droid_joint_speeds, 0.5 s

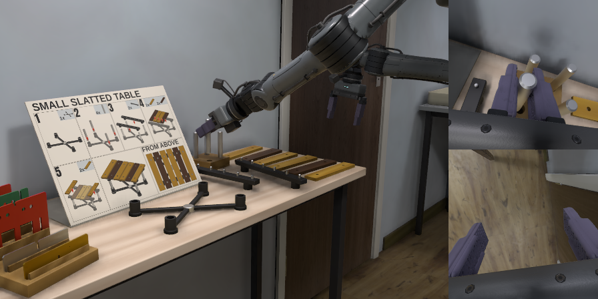R joints -11 -4 -2 112 15 -94 90, 395 -223 111, 14 8 -99, 96 -25 11, 94. L joints 35 33 -67 73 8 -33 -115, 674 218 118, 83 -4 -55, -4 -100 0, 18. Torso joints 574. Base. Camera -108 1428 415, 49 -84 -24, -86 -51 0

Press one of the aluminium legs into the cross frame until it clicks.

[0.00, 0.00, 0.00, 0.00, 0.00, 0.00, 0.00, 0.00, -0.13, 0.50, 0.19, 0.45, -0.13, -0.14, 0.22, 1.00, 0.000, 0.000, 0.000, 0.000]
